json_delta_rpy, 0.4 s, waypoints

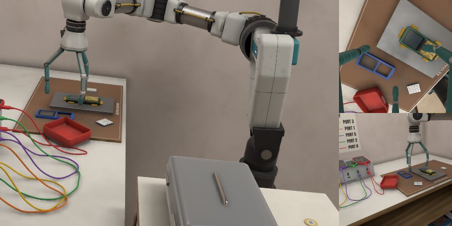R 628 -68 70, 0 0 -100, -99 -15 0, 131, tips 0 -70 200, 63 37 200, -63 36 200. Base. Camera 305 1325 597, 0 -93 -36, -99 -6 15

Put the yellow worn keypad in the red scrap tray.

{"arm": {"position": {"x": -19.2, "y": -26.9, "z": -0.5}, "rotation": {"roll": 0.1, "pitch": 0.0, "yaw": -0.5}, "grip": 0.54, "thumb": {"thumb_x": 0.0, "thumb_y": 20.2, "thumb_z": 0.0}, "index": {"index_x": -16.5, "index_y": -10.1, "index_z": 0.0}, "middle": {"middle_x": 16.5, "middle_y": -9.7, "middle_z": 0.0}}}
